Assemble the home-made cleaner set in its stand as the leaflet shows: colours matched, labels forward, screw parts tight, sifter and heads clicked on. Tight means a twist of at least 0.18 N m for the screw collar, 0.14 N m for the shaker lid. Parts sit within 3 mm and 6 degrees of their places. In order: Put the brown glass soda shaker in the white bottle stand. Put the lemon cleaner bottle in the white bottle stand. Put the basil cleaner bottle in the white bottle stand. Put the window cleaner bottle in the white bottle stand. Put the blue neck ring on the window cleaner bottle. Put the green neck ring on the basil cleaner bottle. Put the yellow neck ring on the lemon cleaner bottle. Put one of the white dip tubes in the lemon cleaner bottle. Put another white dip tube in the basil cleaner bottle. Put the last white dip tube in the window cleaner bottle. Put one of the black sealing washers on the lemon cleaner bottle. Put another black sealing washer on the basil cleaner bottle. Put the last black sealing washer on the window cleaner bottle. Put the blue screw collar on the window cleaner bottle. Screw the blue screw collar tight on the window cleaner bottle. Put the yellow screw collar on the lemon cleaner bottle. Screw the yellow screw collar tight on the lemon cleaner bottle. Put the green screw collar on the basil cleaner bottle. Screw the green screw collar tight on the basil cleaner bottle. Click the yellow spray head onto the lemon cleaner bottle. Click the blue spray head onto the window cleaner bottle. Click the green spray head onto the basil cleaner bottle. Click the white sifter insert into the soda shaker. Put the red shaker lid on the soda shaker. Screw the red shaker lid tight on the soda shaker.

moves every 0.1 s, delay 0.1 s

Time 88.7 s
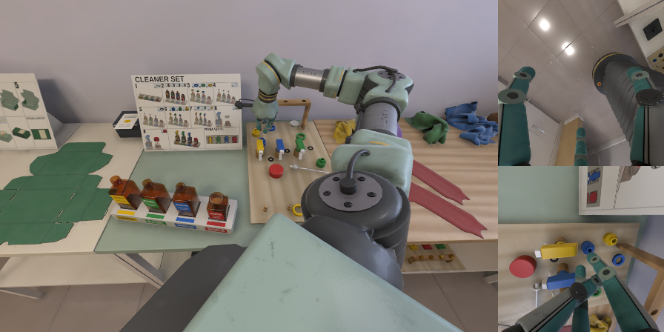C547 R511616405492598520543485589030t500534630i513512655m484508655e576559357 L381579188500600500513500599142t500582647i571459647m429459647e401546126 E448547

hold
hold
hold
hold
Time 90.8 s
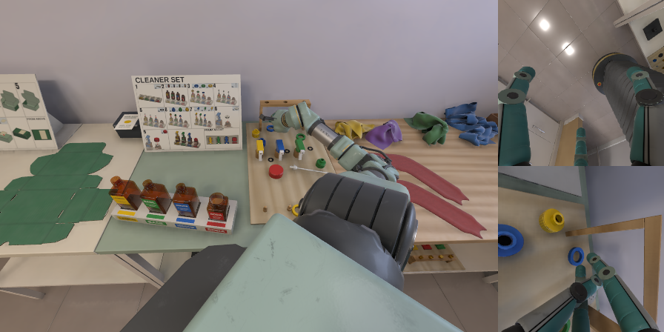C547 R527632434472565571557451566030t500534630i513512655m485508655e584602335 L381580188500600500513500599142t500582647i571459647m429459647e401546126 E448547

hold
R500498498
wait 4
R498504505500499500500
R495508512
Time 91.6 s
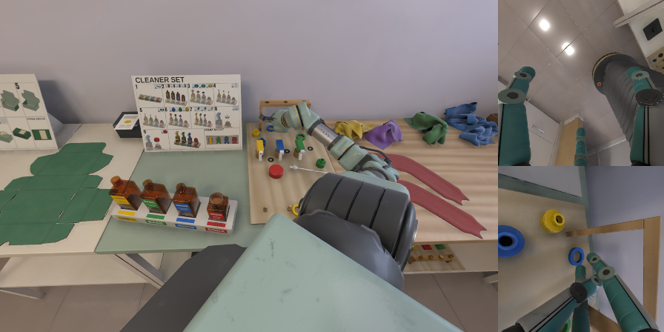C547 R527632434472565571557451566030t500534630i513512655m485508655e584602335 L381580188500600500513500599142t500582647i571459647m429459647e401546126 E448547

R493512517501498500500
R492514518
R494515514
R496515508500499500500
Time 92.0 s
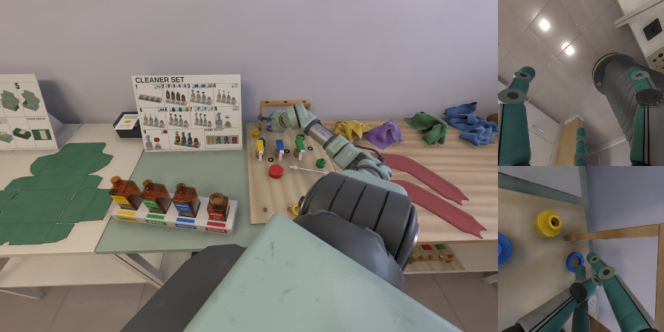C547 R525637439471564571556451567030t500534630i513512655m485508655e579603338 L381580188500600500513500599142t500582647i571459647m429459647e401546126 E448547

Re492508500
R500505500
hold
R501499498
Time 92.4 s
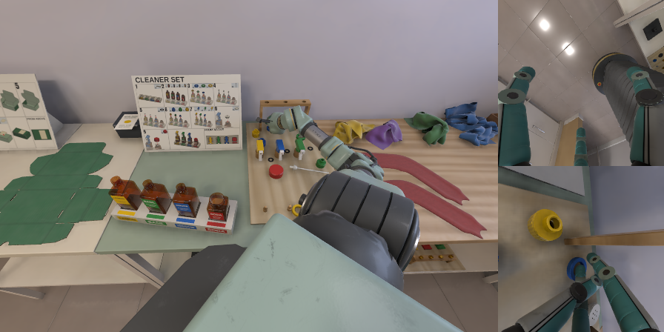C547 R524640440471564571555451568030t500534630i513512655m485508655e577605338 L381580188500600500513500599142t500582647i571459647m429459647e401546126 E448547

R501497494496500498500
R501497489492500497500
R502496483486500494500
R502497479482500493500
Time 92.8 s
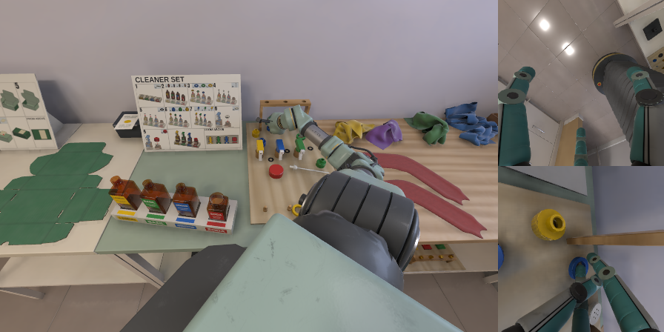C547 R524640439472568568554453570030t500534630i513512655m485508655e579601340 L381580188500600500513500599142t500582647i571459647m429459647e401546126 E448547

R502496476479500492500
R502496475478500492500
R502497474478500491500
R502497474478500491500
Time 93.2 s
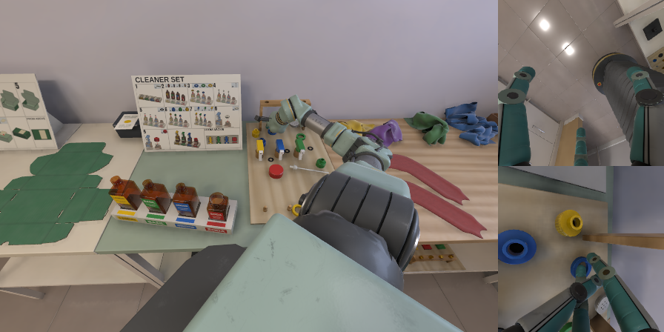C547 R525640431479583551551465579030t500534630i513512655m485508655e580590346 L381580188500600500513500599142t500582647i571459647m429459647e401546126 E448547

R503497475478500491500
R503497476479500492500
R503497479481500493500
R502497482485500494500
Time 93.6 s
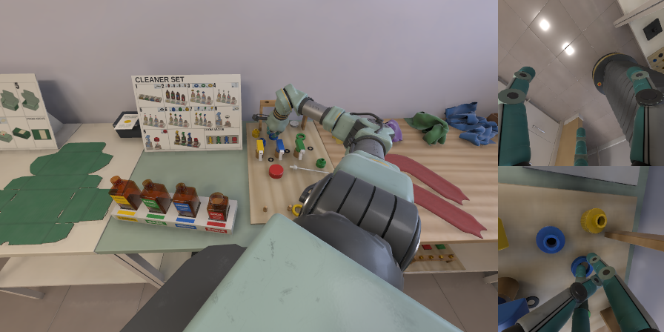C547 R526640423488595530548479585030t500534630i513512655m485508655e578581351 L381580188500600500513500599142t500582647i571459647m429459647e401546126 E448547

R502497488490500496500
hold
hold
R501499498
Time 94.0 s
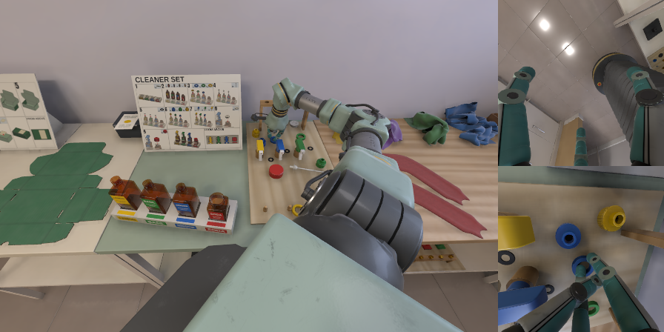C547 R526639419492598519547487587030t500534630i513512655m485508655e576579353 L381580188500600500513500599142t500582647i571459647m429459647e401546126 E448547

hold
hold
R501486499e500497501
R502473498499501500500
R506458495495502499500
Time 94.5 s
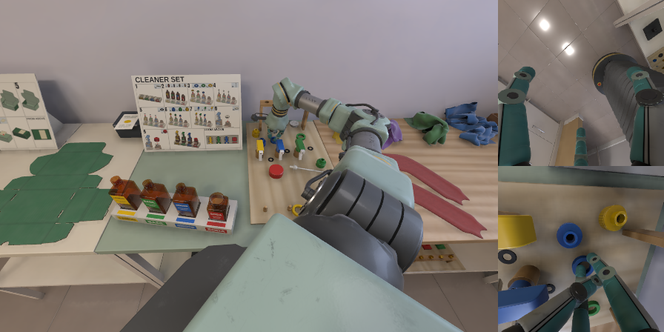C547 R526638419492598519547487587030t500534630i513512655m485508655e576578353 L381580188500600500513500599142t500582647i571459647m429459647e401546126 E448547

R512452491490504497500
R517457488485506495500
R519467486484507494500
R515480489487506495500
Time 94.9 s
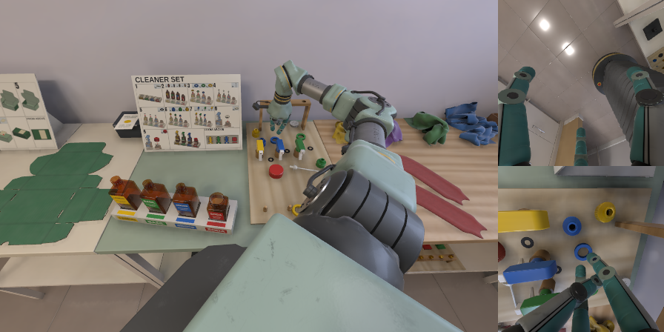C547 R530625416496600509551494586030t500534630i513512655m485508655e575569356 L381580188500600500513500599142t500582647i571459647m429459647e401546126 E448547

hold
hold
hold
hold
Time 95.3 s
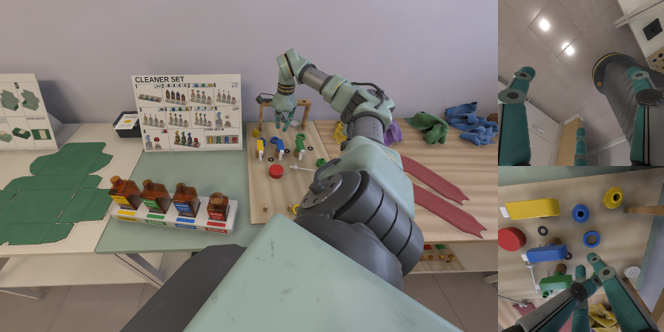C547 R533621414500600500554500584030t500534630i513512655m485508655e574568357 L381580188500600500513500599142t500582647i571459647m429459647e401546126 E448547

hold
Rt500495505i503502501m497502501
Rt500470519i518509502m483510502
Rt500439526i537519499m463522499
Rt500413517i546523494m458525495
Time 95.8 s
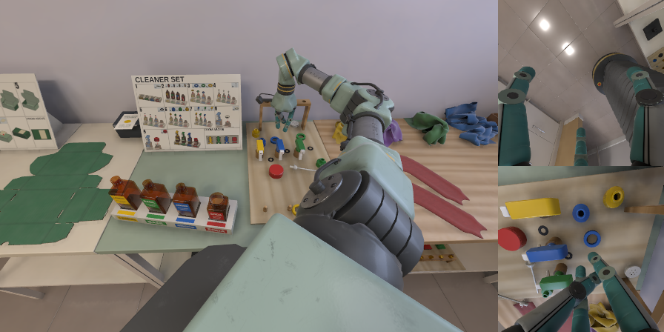C547 R533621414500600500554500584032t500516643i522517657m476513657e574568357 L381580188500600500513500599142t500582647i571459647m429459647e401546126 E448547

Rt500415499i542520490m463522491
Rt500444491i528513490m474515490
Rt500472491
hold
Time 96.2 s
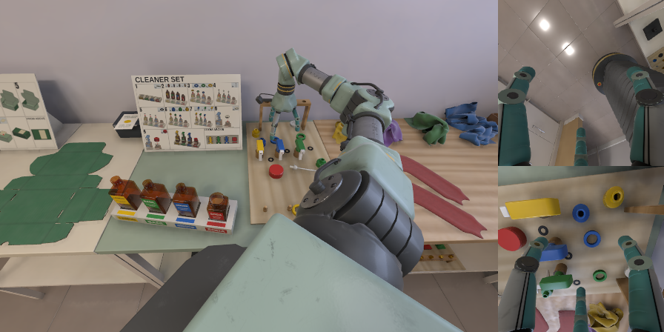C547 R533621414500600500554500584138t500424649i567539648m434538649e574568357 L381580188500600500513500599142t500582647i571459647m429459647e401546126 E448547

hold
R500491500t500505500i496498500m504498500
R499485502t500510500i492496500m508495500
R498483505t500512500i489494500m510494500e492493505
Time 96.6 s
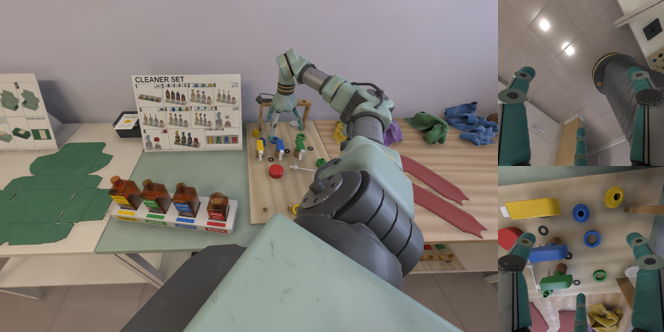C547 R533620414500600500554500584141t500421647i568539647m432539647e573568357 L381580188500600500513500599142t500582647i571459647m429459647e401546126 E448547

R497488506t500510500i490495500m510495500
R497494508t500507500i490494500m510495500
R497498508t500505500i490494500m510494500
R497502508t500505500i490494500m510494500
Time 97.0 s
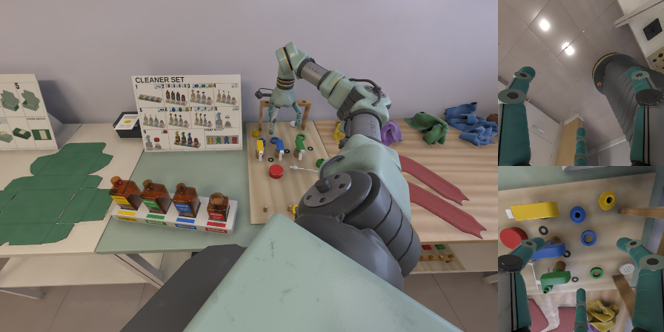C547 R532617417500600500554500584113t500434647i555532647m445532647e570567359 L381580188500600500513500599142t500582647i571459647m429459647e401547126 E448547

R497507508t500506500i490494500m510494500e489504504
R497517508t500507500i490494500m510494500e489505504
R497526507t500508500i490494500m510494500e490507503
R498531505t500509500i490494500m510494500e492510501
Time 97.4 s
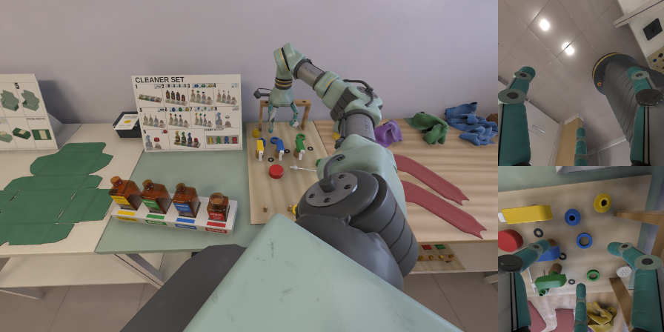C547 R531621420500600500554500584090t500442647i543525647m457525647e567568360 L382580188500600500513500599142t500582647i571459647m429459647e401546126 E448547

R499532503t500509500i490494500m510494500
R500527501t500509500i495498500m505497500
R501520500t500509500i495497500m505497500
R501511499t500512500
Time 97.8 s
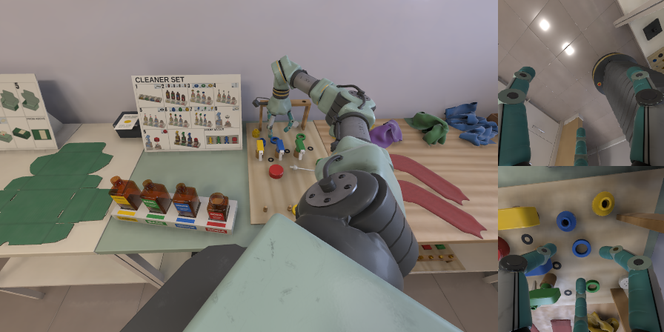C547 R530631421500600500554500584068t500453647i534520647m466519647e565572360 L382580188500600500513500599142t500582647i571459647m429459647e401546126 E448547

Rt500503499i495497499m505497499
Rt500509497i487492496m513492496
Rt500504499i497498499m503498499
R500498499t500511498i492495497m508495497
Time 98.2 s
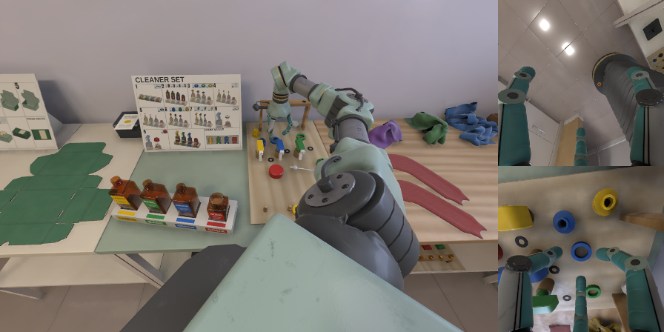C547 R530633421500600500554500584048t500463646i525514645m475514645e565572360 L382580188500600500513500599142t500582647i571459647m429459647e401546126 E448547

Rt500500501i507504502m493504502
hold
hold
R501508499
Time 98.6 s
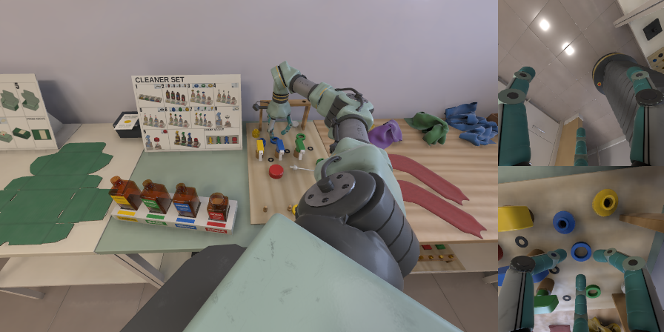C547 R530633421500600500554500584053t500465646i529517646m471517646e565572360 L382580188500600500513500599142t500582647i571459647m429459647e401546126 E448547

R501516499
R502523499
R501523499
R501516499
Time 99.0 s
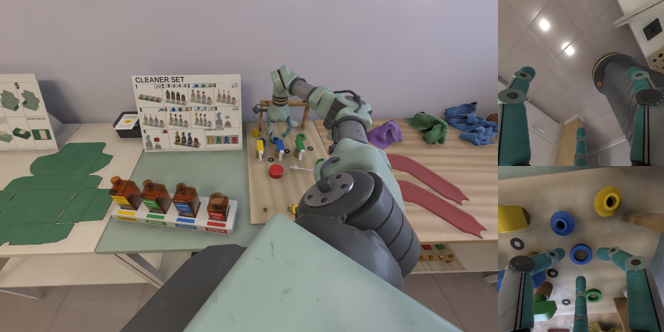C547 R530638421500600500554500584056t500464646i531518647m469517647e564575359 L382580188500600500513500599142t500582647i571459647m429459647e401546126 E448547

hold
hold
hold
hold
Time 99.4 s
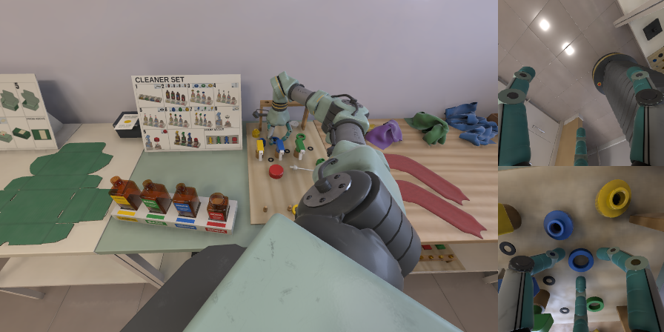C547 R530641421500600500554500584056t500464646i531518647m469518647e564576359 L382580188500600500513500599142t500582647i571459647m429459647e401546126 E448547

R501500499
R501502499
R501504499
R500506499
R500505498
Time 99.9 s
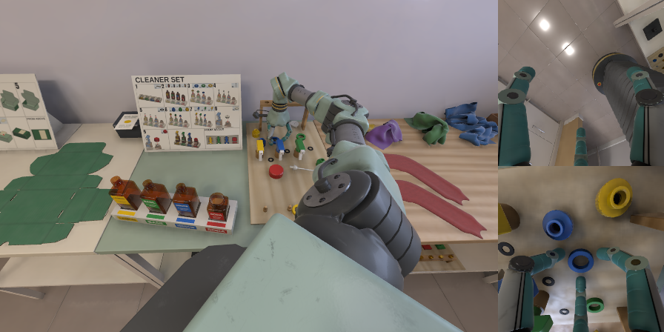C547 R530642421500600500554500584056t500464646i531518647m469518647e564577359 L382580188500600500513500599142t500582647i571459647m429459647e401546126 E448547

R500498499
hold
hold
R501499499
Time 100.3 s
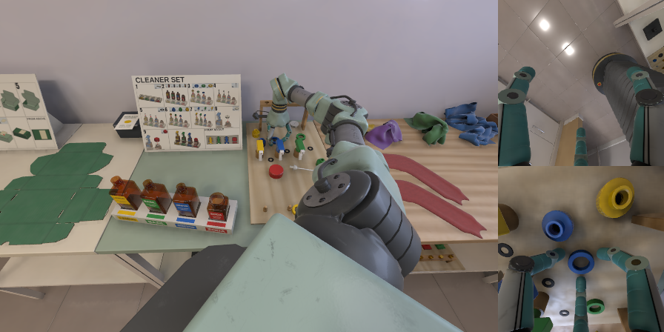C547 R530643421500600500554500584056t500464646i531518647m469518647e564577359 L381580188500600500513500599142t500582647i571459647m429459647e401546126 E448547

hold
Rm500501500
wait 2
Ri499500500m501500500
Rt500504500i496498500m504498500
hold
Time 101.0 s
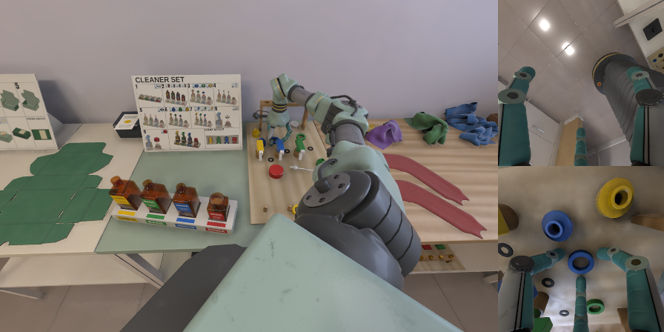C547 R530643421500600500554500584054t500465646i531517647m470518646e564577359 L382580188500600500513500599142t500582647i571459647m429459647e401546126 E448547

Rt500504500i496498500m504497500
Rt500504500i496498500m504497500
Rt500504500i496498500m504498500
Rt500504500i496498500m504498500
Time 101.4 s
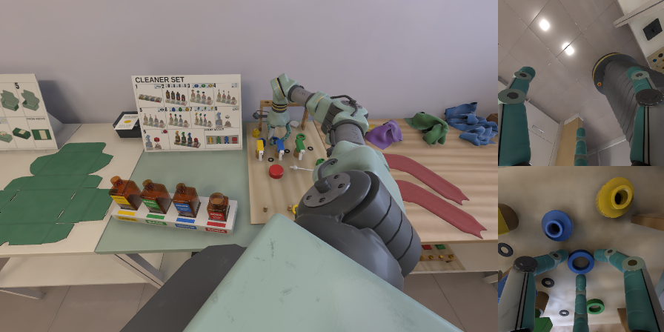C547 R530643421500600500554500584043t500471646i526515647m475514646e564577359 L382580188500600500513500599142t500582647i571459647m429459647e401546126 E448547

Rt500504500i496498500m504498500
Rt500504500i496498500m504498500
Rt500501500i499499500m501499500
Rt500505498i492495497m507496497
Rt500510496i486492494m513492494
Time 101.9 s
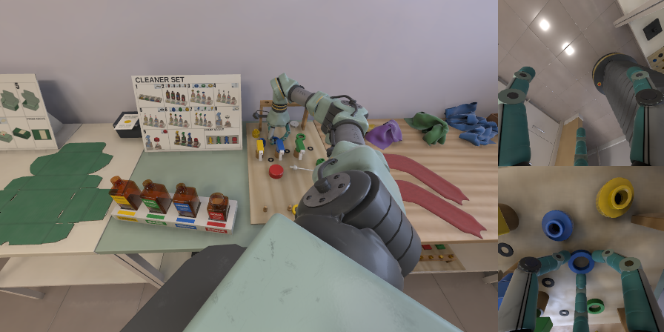C547 R530643421500600500554500584038t500473647i524514647m477513647e564577359 L381580188500600500513500599142t500582647i571459647m429459647e401546126 E448547

Rt500513495i483490492m517490492
hold
Rm515491493
hold
Ri484492493
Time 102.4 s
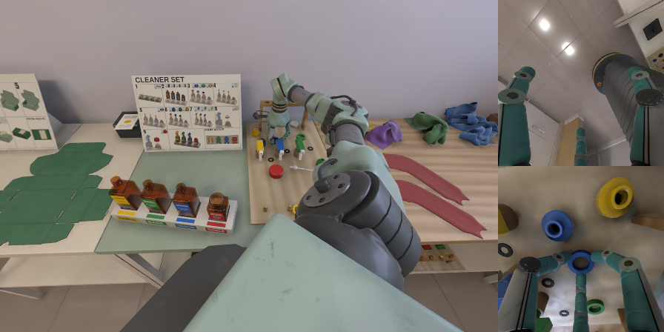C547 R530643421500600500554500584036t500474646i523513646m478513646e564577359 L382580188500600500513500599142t500582647i571459647m429459647e401546126 E448547

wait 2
R500484498
R499468497
R495452493500498500500
R490445486500495500500
R478447472500490500500
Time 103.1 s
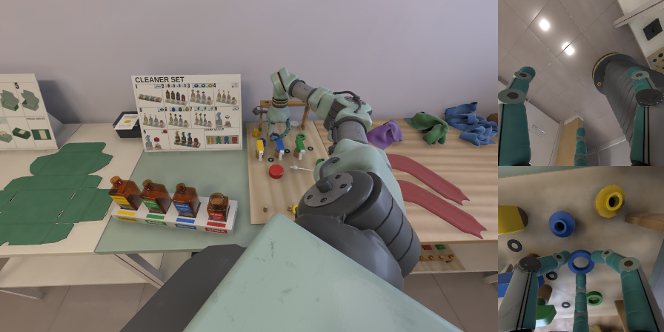C547 R529634420500600500553500585036t500474646i523513646m478513646e566571359 L382580188500600500513500599142t500582647i571459647m429459647e401546126 E448547

R468454459500486500500
R458466448500482500500
R453475441499480500500
R451481438499479500500
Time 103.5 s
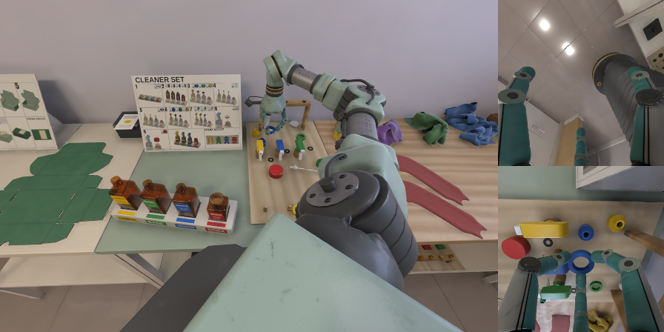C547 R519620408500600501540499592036t500474646i523513646m478513646e570566359 L381580188500600500513500599142t500582647i571459647m429459647e401546126 E448547

R449483437499478501500
R449483437499478501500e480511507
R449483438499477501500
R449483438499478500500e468510511
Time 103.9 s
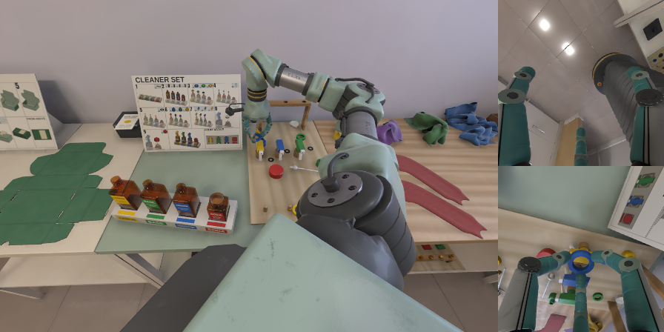C547 R503614388500600500517500599036t500474646i522513646m478512646e566568360 L381580188500600500513500599142t500582647i571459647m429459647e401546126 E448547

R449483438500478500500e463502513
R449483438500478500500e458496514
R450483438500478500500e451492514
R450483438499478500500e445491513
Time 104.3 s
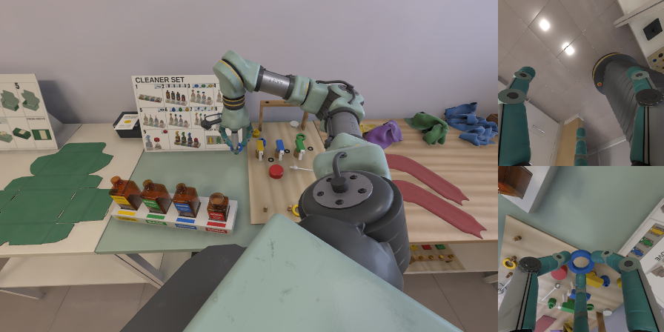C547 R487610369500600500492500600036t500474646i522513646m478512646e553567365 L382580188500600500513500599142t500582647i571459647m429459647e401546126 E448547

R450483438499478500500e439490511
R451483439499478500500e434491508
R453484442500479500500e435487505
R457485446500481500500i485490493
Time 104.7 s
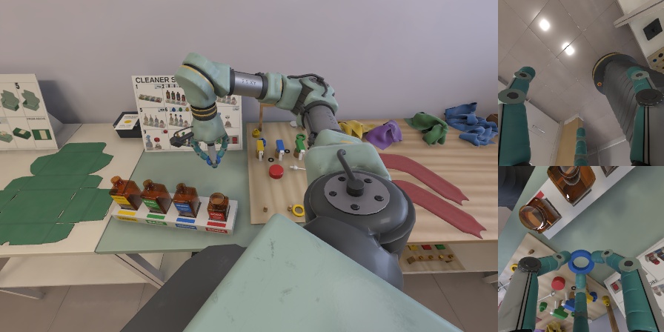C547 R471605349500600500468500595036t500474646i522513646m478512646e534564367 L382580188500600500513500599142t500582647i571459647m429459647e402547126 E448547

R462487452500483501500
R468491460499486501500
R475497468499488501500
R484503480
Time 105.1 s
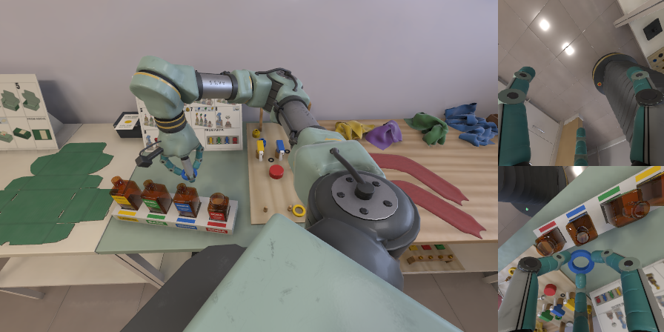C547 R459601334500600500451500587036t500474646i523513646m478512646e517562367 L382580188500600500513500599142t500582647i571459647m429459647e402547126 E448547

R492507489
R498507496
hold
hold
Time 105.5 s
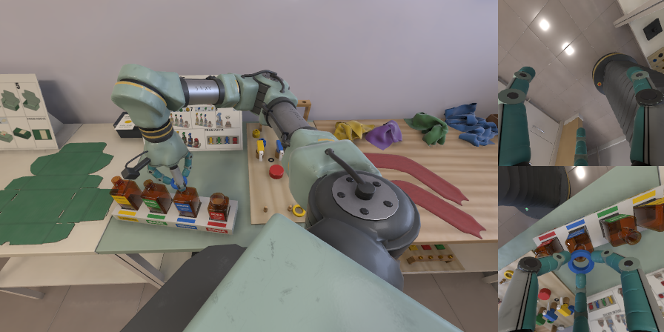C547 R456603330500600500447500585036t500474646i523513646m478512646e514563366 L382580188500600500513500599142t500582647i571459647m429459647e402547126 E448547

hold
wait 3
R503499501
hold
hold
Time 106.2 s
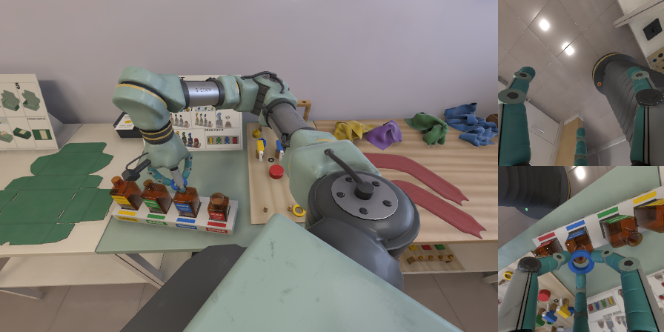C547 R456604330499600500447500585036t500474646i523513646m478512646e514563366 L382580188500600500513500599142t500582647i571459647m429459647e402547126 E448547

hold
hold
R501501500
R502503500
R503505500
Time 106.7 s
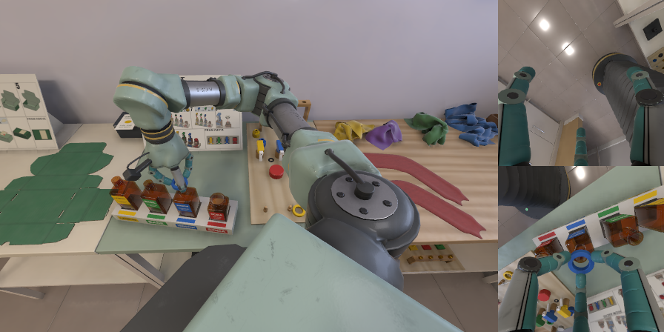C547 R456604330499600500447500585036t500474646i523513646m478512646e514564366 L382580188500600500513500599142t500582647i571459647m429459647e402547126 E448547

R503506500
R503506500
R502506500500499499500
R502507500
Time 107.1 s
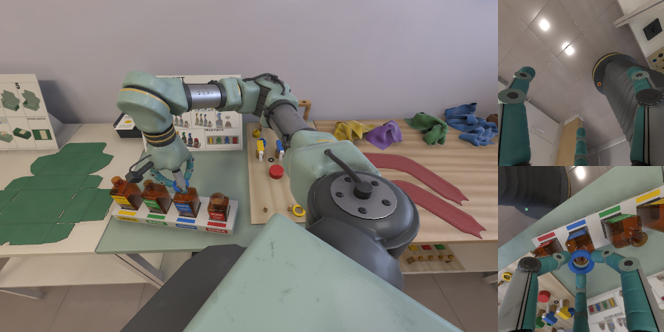C547 R456606330500600500447500585036t500474646i523513646m478512646e515565366 L382580188500600500513500599142t500582647i571459647m429459647e402547126 E448547

R501507500
R501499500500500500500
hold
hold
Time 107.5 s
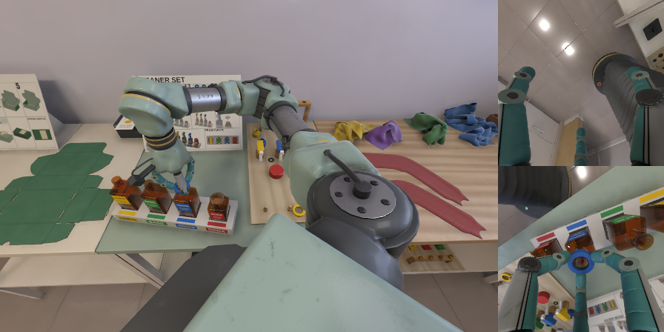C547 R456608331500600500447501585036t500474646i523513646m478512646e515565366 L382580188500600500513500599142t500582647i571459647m429459647e402547126 E448547

hold
hold
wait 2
R502501500
R502503500
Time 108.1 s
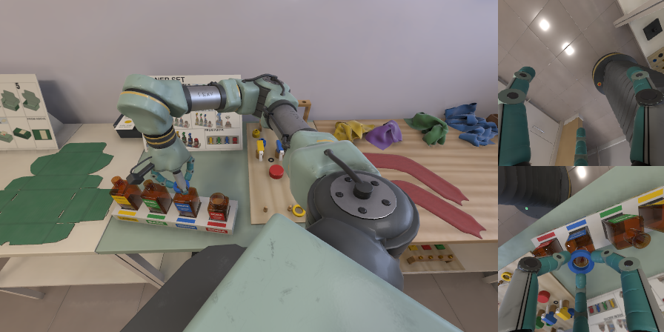C547 R456607330500600500447500585036t500474646i523513646m478512646e515565366 L382580188500600500513500599142t500582647i571459647m429459647e402547126 E448547

R502505500
R502507500
R502507500
R501507500
